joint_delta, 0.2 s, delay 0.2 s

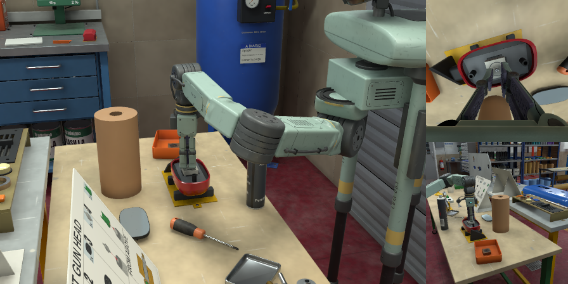R joints -40 104 77 119 72 94 111, 602 -150 98, 0 0 -100, 22 98 0, 15. Torso joints 621. Base. Camera 805 1086 690, -20 -90 -39, -98 21 1

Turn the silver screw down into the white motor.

R482555528503465448029500 B500500500
